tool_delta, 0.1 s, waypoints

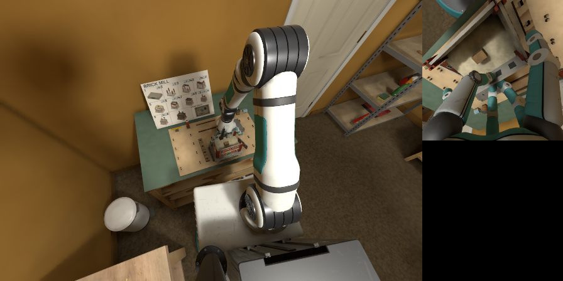R 77 788 513, -1 100 4, -33 -4 94, 3, tips 0 -7 146, 90 -29 145, 6 8 147, -6 8 147, -95 -31 143. Base. Camera 920, 0 86 51, 100 0 0

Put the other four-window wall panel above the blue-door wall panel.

R500499512501500500497t501507496i500500500m493493494r508492493l495499497 B500500500
